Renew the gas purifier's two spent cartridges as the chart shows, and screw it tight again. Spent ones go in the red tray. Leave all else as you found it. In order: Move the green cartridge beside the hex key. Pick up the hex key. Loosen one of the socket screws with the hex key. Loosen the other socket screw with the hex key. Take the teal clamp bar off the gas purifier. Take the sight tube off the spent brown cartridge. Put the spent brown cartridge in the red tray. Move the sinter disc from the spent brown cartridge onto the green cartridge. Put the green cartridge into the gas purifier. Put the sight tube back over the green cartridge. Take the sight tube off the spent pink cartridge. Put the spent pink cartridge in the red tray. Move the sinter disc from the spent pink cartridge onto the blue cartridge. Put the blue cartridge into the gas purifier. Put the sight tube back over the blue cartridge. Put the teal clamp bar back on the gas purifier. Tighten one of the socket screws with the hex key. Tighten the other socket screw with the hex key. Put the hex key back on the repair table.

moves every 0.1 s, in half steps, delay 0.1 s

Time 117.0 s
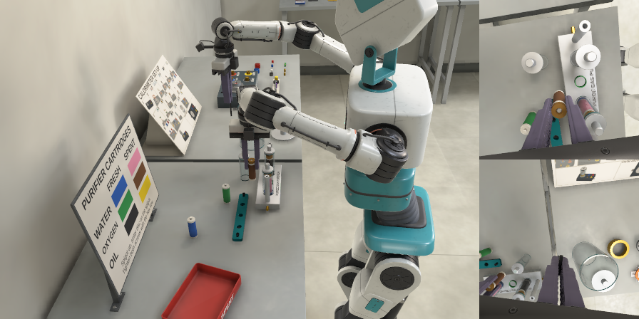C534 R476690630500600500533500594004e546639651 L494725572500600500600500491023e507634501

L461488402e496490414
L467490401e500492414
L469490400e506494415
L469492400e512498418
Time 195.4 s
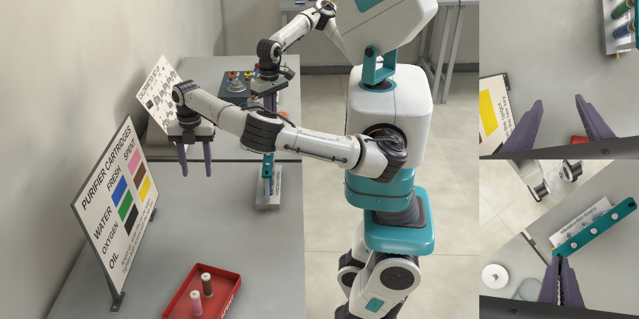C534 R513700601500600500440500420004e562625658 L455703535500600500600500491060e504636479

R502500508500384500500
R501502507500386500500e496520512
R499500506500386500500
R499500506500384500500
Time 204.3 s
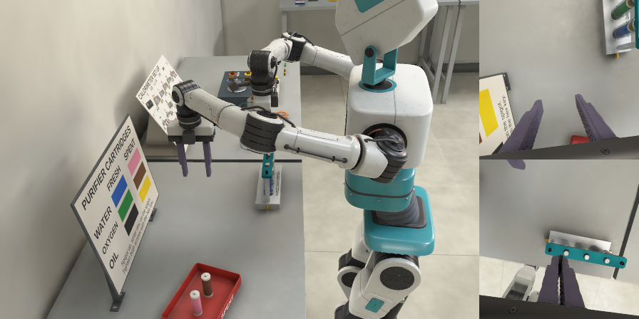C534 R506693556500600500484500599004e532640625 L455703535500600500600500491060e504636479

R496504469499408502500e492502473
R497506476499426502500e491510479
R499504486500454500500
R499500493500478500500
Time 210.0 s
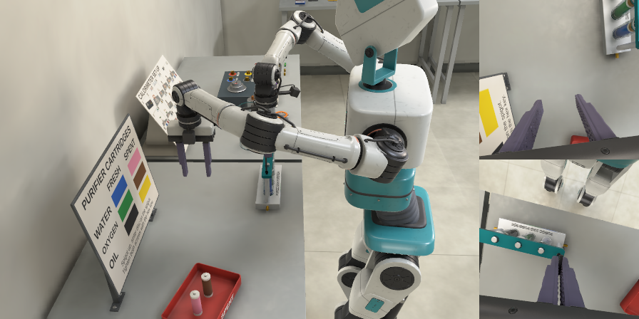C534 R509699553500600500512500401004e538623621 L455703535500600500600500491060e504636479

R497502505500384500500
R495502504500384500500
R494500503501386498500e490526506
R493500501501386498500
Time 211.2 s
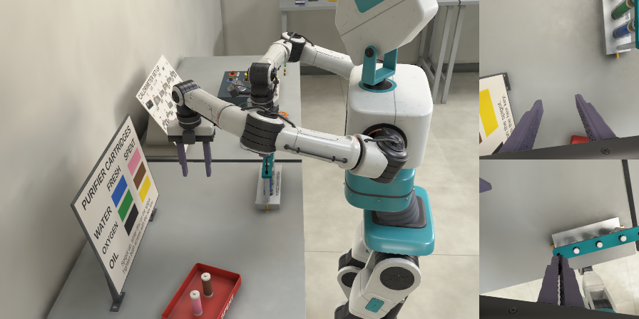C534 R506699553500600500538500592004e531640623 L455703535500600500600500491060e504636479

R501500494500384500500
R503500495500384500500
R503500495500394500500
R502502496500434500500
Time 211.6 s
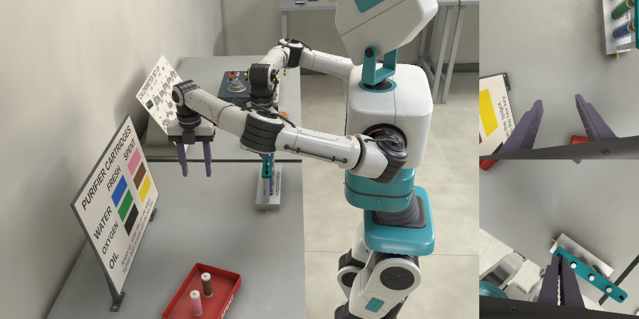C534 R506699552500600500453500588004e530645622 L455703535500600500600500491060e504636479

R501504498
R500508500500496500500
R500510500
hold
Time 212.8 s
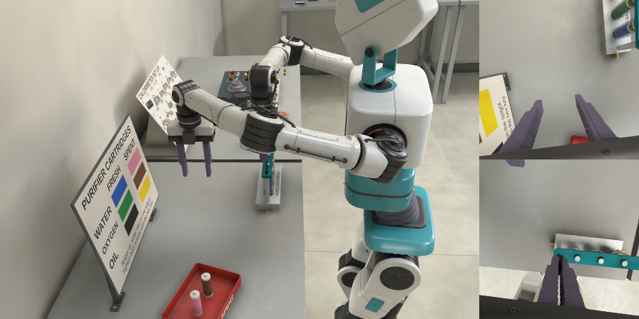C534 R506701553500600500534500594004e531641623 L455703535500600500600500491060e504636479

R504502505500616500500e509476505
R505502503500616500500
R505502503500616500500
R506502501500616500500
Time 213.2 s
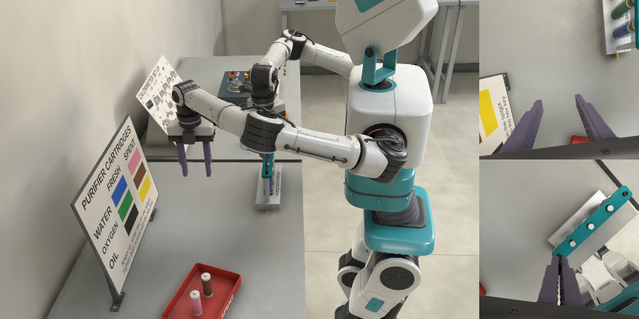C534 R507701554500600500594500533004e533636624 L455703535500600500600500491060e504636479

R507502499500616500500
R507502499500616500500e511472497
R506502497500616500500
R505502496500616500500
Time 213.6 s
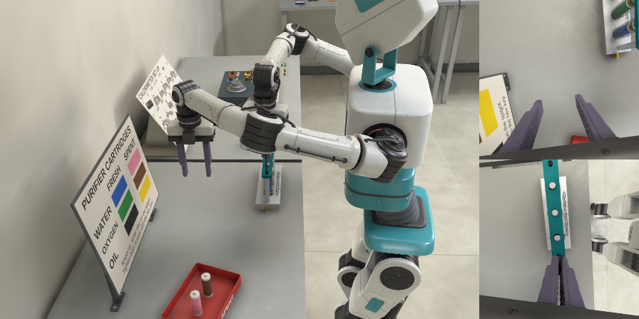C534 R508701554500600500586500448005e535631624 L455703535500600500600500491060e504636479

R503502495500616500500
R503502495500616500500e514466487
R501502494500616500500
R499502493500616500500
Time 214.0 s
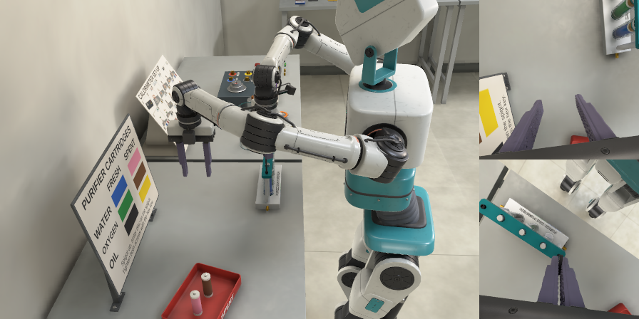C534 R509701553500600500525500403004e537626622 L455703535500600500600500491060e504636479

R499502493500616500500
R497502494500616500500
R496502495503616499500
R496502495503616499500
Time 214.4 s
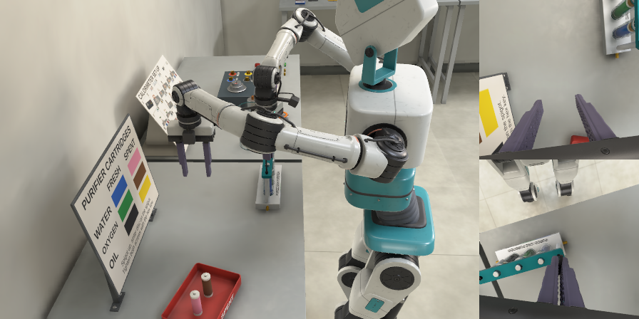C534 R509701551500600499441499419004e540619618 L455703535500600500600500491060e504636479

R495500497502606501500
R498494499500562500500
R500488500500510500500
R504488502500450500500
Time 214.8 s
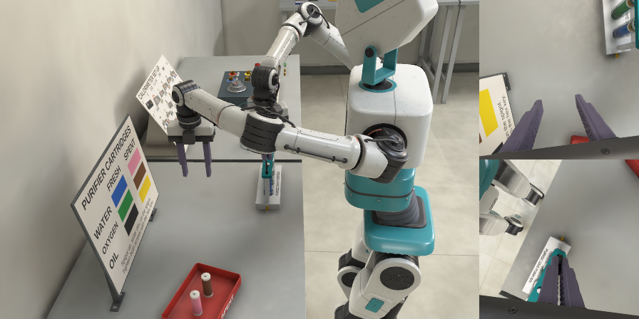C534 R508701551500600500403500477004e543614614 L455703535500600500600500491060e504636479

R505494503500406500500
R504500505500388500500e486526522
R502500505500386500500
R502500505500384500500
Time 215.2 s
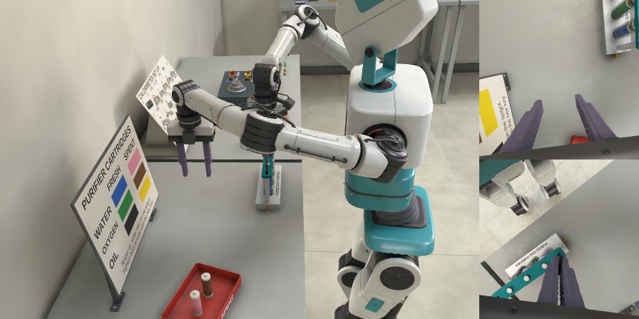C534 R509699551500600500440500420004e540619618 L455703535500600500600500491060e504636479

R502500505500384500500
R502500505500386500500
R499500506498386499500
R497502505498384499500e489526512
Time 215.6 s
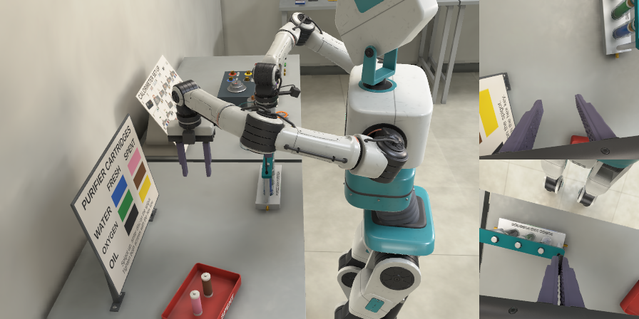C534 R509699553500600500512500401004e537625622 L455703535500600500600500491060e504636479

R497502505500384500500
R495500504500386500500
R494500503500386500500
R492500502500384500500
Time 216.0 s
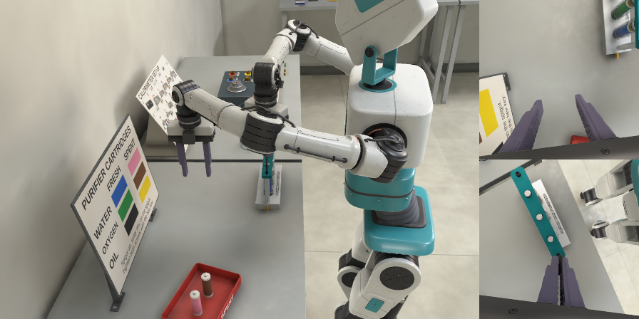C534 R508699554500600500584500446004e535631624 L455703535500600500600500491060e504635479

R493500501500384500500
R495500497500386500500
R495502497500386500500e493518496
R495502497500384500500
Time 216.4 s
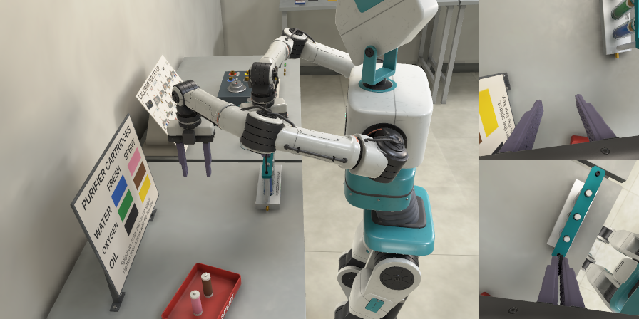C534 R507699554500600500595500530004e532637624 L455703535500600500600500491060e504635479

R496500495500384500500
R497500494500384500500
R499500493502384501500
R499500493500386500500
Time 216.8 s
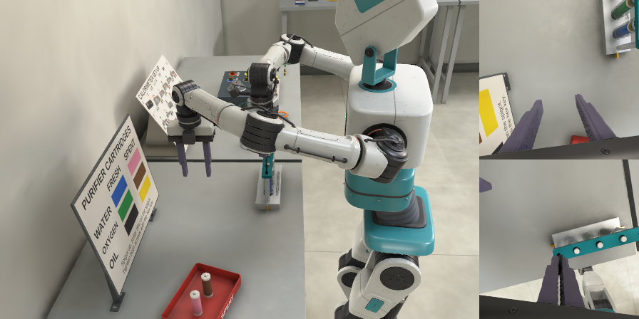C534 R506700553501600500538500593004e531642623 L455703535500600500600500491060e504636479

R501500494500386500500
R501502494500384500500e497508496
R503502495500392500500
R502502496500434500500
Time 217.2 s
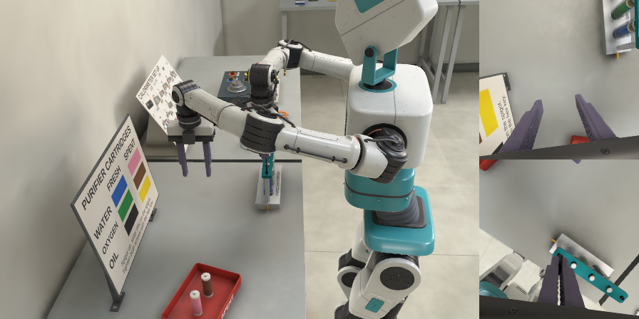C534 R506700551500600500453500588004e530645622 L455703535500600500600500491060e504636479

R501504498500476500500
R500506500
R500508500
R500506500
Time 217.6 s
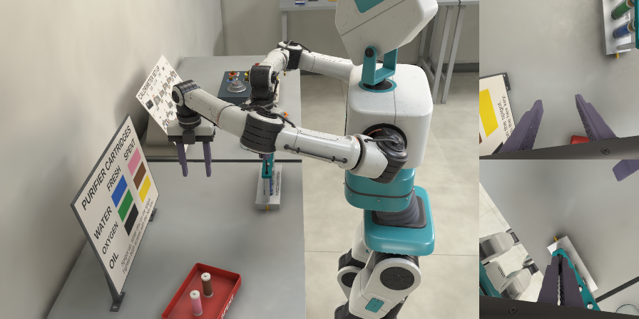C534 R506700551500600500429500570004e529646621 L455703535500600500600500491060e504636479

hold
hold
R499502502500550500500
R497502505500598500500
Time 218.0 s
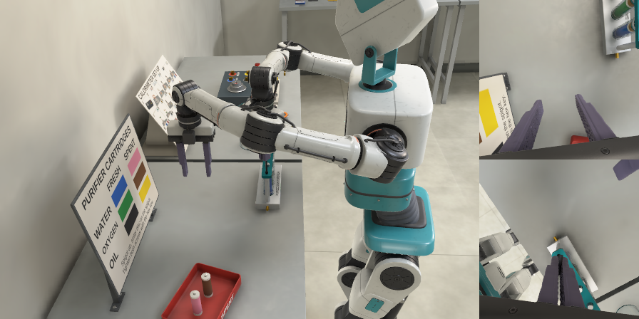C534 R506701551500600500440500580004e529646621 L455703535500600500600500491060e504636479

R499502506500614500500
R499502506500616500500
R501502507500616500500
R503502506500616500500
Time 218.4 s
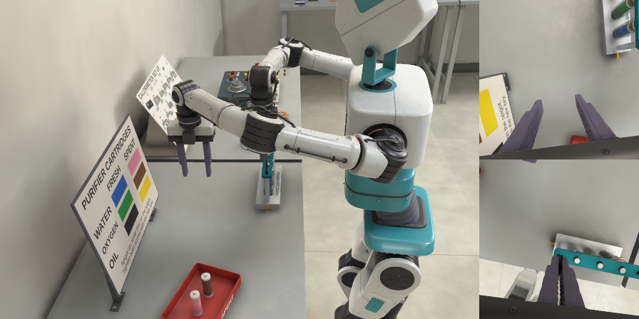C534 R506701552500600500512500599004e530644622 L455703535500600500600500491060e504636479

R503502506500616500500
R504502505500616500500e509474505
R505502503500616500500
R505502503500616500500
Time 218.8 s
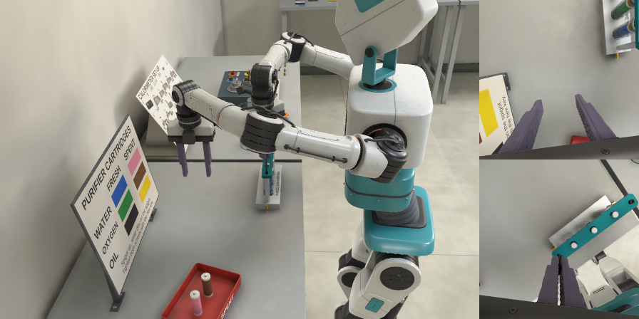C534 R506701554500600500585500553004e532640624 L455703535500600500600500491060e504636479

R506502501500616500500
R507502499500616500500
R505502498500616500500
R506502497498616499500e511472497
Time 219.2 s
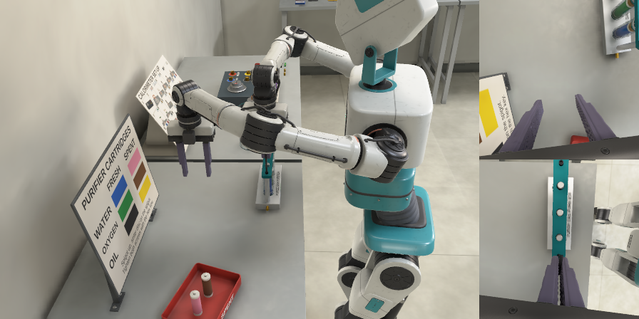C534 R508701554500600500595500468005e533635624 L455703535500600500600500491060e504636479

R505502496500616500500
R505502496500616500500
R503502495500616500500
R501502494500616500500
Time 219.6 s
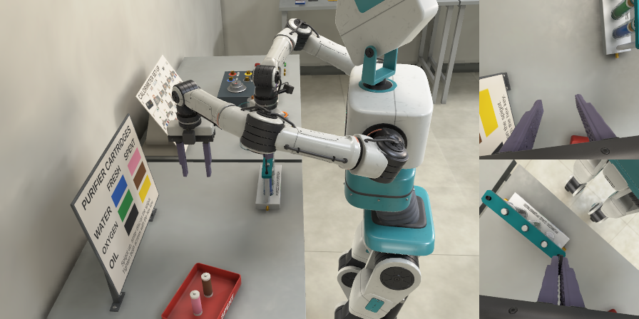C534 R509701553500600500536500407005e536629623 L455703535500600500600500491060e504636479

R499502493502616501500
R499502493502616501500
R497502494500616500500e516466479
R496502495500616500500
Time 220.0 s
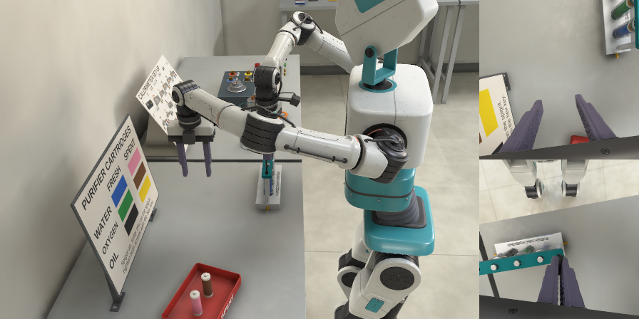C534 R509701551500600500441500419005e539621619 L455703535500600500600500491060e504636479

R495502497500616500500
R495500497500608500500
R496494498500564500500
R500488500502508501500
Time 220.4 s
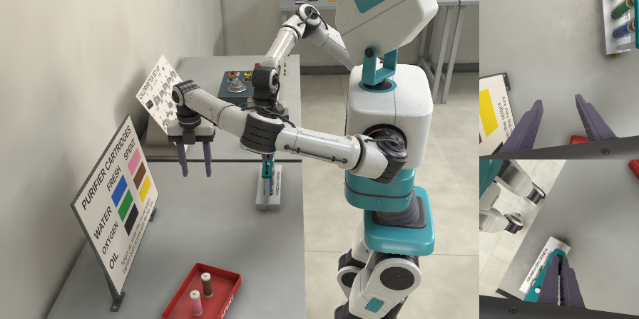C534 R508701551500600499403500476004e542616616 L455703535500600500600500491060e504636479

R504488502500450500500
R504494502500406500500
R504500505500388500500
R504500505500384500500
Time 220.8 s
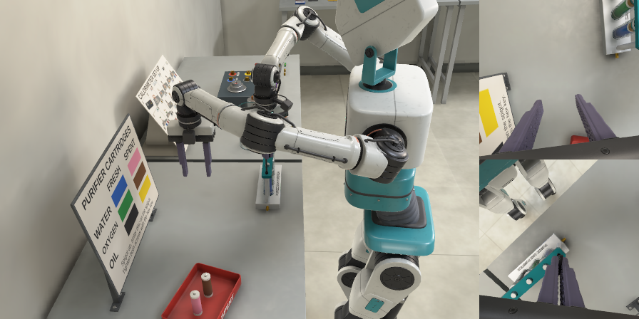C534 R508699551500600500424500435004e541618617 L455703535500600500600500491060e504636479

R503500506500384500500
R502500505500386500500
R499500506500386500500e489524512
R499500506500386500500
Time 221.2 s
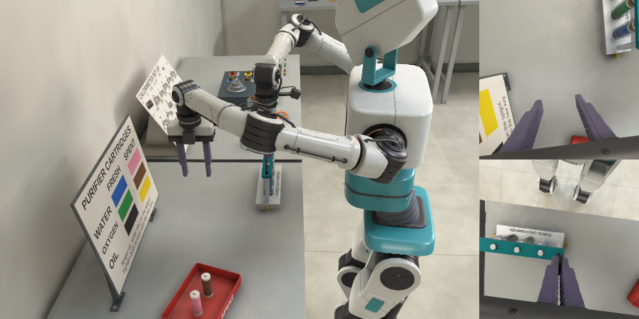C534 R509699552500600500501500400004e537625622 L455703535500600500600500491060e504636479

R497500505500384500500
R497502505500384500500
R495502504500386500500
R494500503500386500500
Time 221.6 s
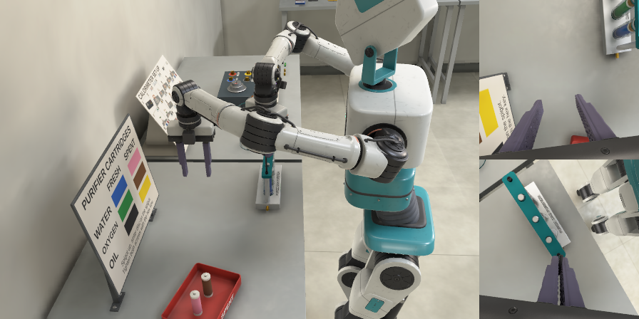C534 R508700554500600500584500446004e534633624 L455703535500600500600500491060e504636479

R493500501500384500500
R493500501500384500500e492518498
R496502500500384500500
R495500497500386500500
